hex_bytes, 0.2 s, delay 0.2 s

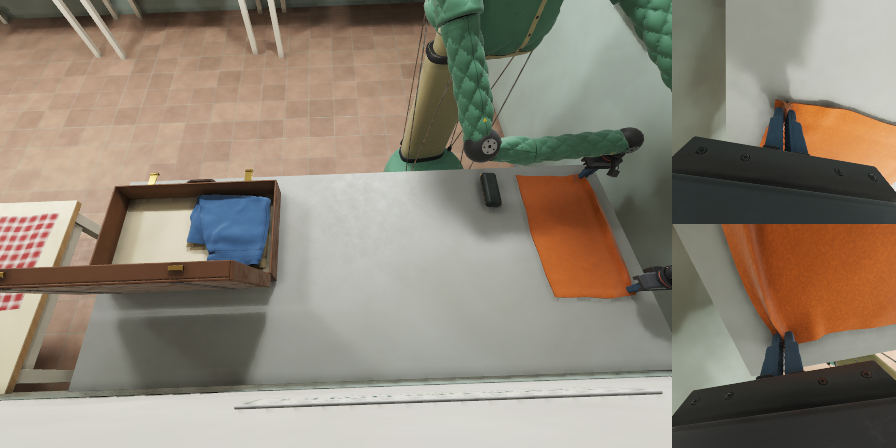R 979 1074 728, -1 100 1, -100 -1 -3, 5. L 988 1075 264, -1 100 0, -100 -1 -4, 4. Base. Camera 1894, -2 90 43, 100 2 0

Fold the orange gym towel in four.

7F789A74A7D28037E7FFF7F48987427CE8007F9FFF800800800
